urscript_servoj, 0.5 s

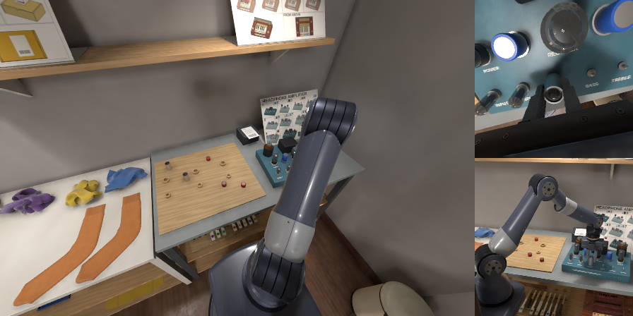R joints 47 48 73 0 59 -45, 418 -382 940, 0 0 -100, -2 -100 0, 27. Torso joints 540. Base. Camera 16 122 1567, 65 -26 -72, -37 -93 0
servoj([0.8182, 0.8334, 1.2746, -0.0010, 1.0316, -0.7930])
rq_move(192)
set_torso([0.540])
set_base([0.000, 0.000, 0.0000])

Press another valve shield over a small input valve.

servoj([0.8192, 0.8259, 1.2738, -0.0010, 1.0400, -0.7939])
rq_move(165)
set_base([0.000, 0.000, 0.0001])
